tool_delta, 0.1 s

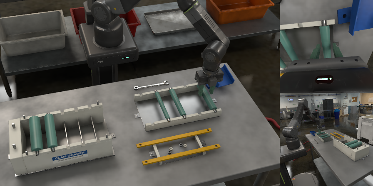R 313 1113 1137, 0 100 1, 96 0 27, 42. Base. Camera 1167, 1 70 71, 100 -2 0

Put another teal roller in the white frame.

R500500512500500500500 B500500500
